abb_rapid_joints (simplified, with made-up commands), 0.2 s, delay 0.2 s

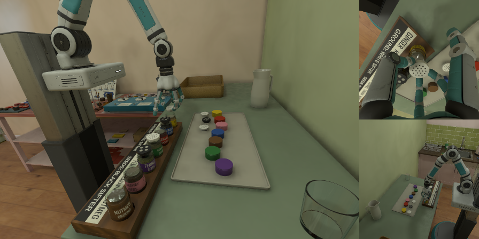R joints -3 28 129 -1 23 17, 458 20 140, 1 0 -100, 97 -23 1, 40, tips 0 -27 145, 89 -29 145, 17 23 145, -16 24 145, -93 -30 143. Torso joints 871. Base. Camera 646 -690 390, -19 90 -40, 98 17 -9
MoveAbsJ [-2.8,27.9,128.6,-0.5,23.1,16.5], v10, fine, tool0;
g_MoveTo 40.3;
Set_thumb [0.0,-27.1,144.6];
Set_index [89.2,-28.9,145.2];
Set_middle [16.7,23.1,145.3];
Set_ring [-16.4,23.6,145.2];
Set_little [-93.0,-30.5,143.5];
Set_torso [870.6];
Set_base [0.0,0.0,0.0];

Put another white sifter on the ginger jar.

MoveAbsJ [-3.0,28.3,129.2,-0.3,22.6,16.6], v20, fine, tool0;
g_MoveTo 25.6;
Set_thumb [0.0,-3.3,131.7];
Set_index [88.7,-28.8,145.4];
Set_middle [4.3,5.2,135.2];
Set_ring [-3.8,5.5,134.3];
Set_little [-89.2,-29.2,144.8];
